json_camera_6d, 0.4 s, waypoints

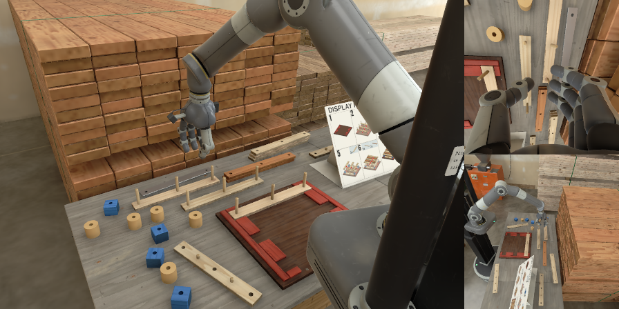R -108 -20 1094, -8 80 59, -54 -53 65, 28, tips 0 -26 176, 30 25 178, 0 25 178, -30 24 178. Base. Camera 701, 0 -88 -48
{"arm": {"position": [-0.108, -0.020, 1.094], "rotation": [-0.839, 0.269, -0.474, -0.539, -0.530, 0.654], "gripper": 0.028, "thumb": [0.000, -0.026, 0.176], "index": [0.030, 0.025, 0.178], "middle": [0.000, 0.025, 0.178], "ring": [-0.030, 0.024, 0.178]}, "base": [0.000, 0.000, 0.000]}

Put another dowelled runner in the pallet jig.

{"arm": {"position": [-0.185, 0.012, 1.130], "rotation": [-0.833, 0.278, -0.479, -0.544, -0.571, 0.615], "gripper": 0.028, "thumb": [0.000, -0.026, 0.176], "index": [0.030, 0.025, 0.178], "middle": [0.000, 0.025, 0.178], "ring": [-0.030, 0.024, 0.178]}, "base": [0.000, 0.000, 0.001]}
